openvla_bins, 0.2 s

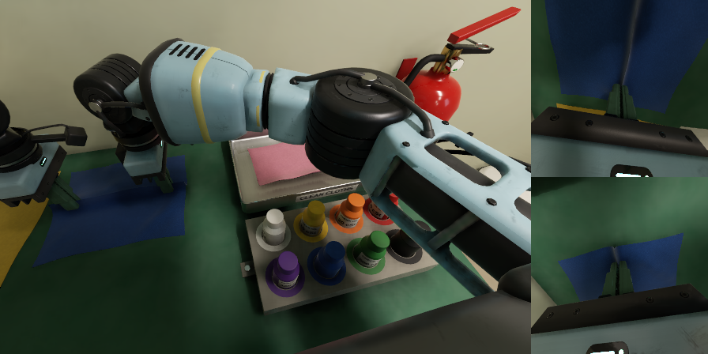R -202 17 468, 0 65 76, 23 74 -63, 2. L -375 48 440, 0 64 77, 22 75 -62, 2. Base. Head -14 50. Camera 392, 0 -64 -77

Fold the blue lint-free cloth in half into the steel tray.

128 120 120 128 128 128 0 128 121 119 128 128 128 0 128 128 128 128 128
